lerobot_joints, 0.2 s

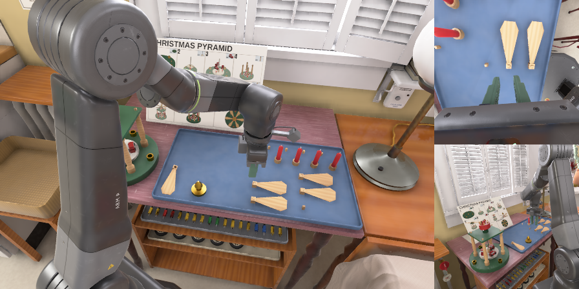R joints 6 29 89 0 60 54, 515 -114 81, 2 0 -100, -87 -49 -2, 25. Torso joints 310. Base. Camera 61 -282 643, 60 38 -70, 54 -84 1
{"j1.pos": 6.2, "j2.pos": 29.1, "j3.pos": 89.3, "j4.pos": 0.2, "j5.pos": 60.1, "j6.pos": 54.2, "grip.pos": 23, "t1.pos": 309.8, "forward.pos": 0.0, "left.pos": 0.0, "turn_left.pos": 0.0}

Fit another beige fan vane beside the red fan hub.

{"j1.pos": 8.4, "j2.pos": 33.0, "j3.pos": 88.6, "j4.pos": 0.3, "j5.pos": 57.9, "j6.pos": 57.6, "grip.pos": 23, "t1.pos": 309.8, "forward.pos": -0.2, "left.pos": 0.2, "turn_left.pos": 0.0}
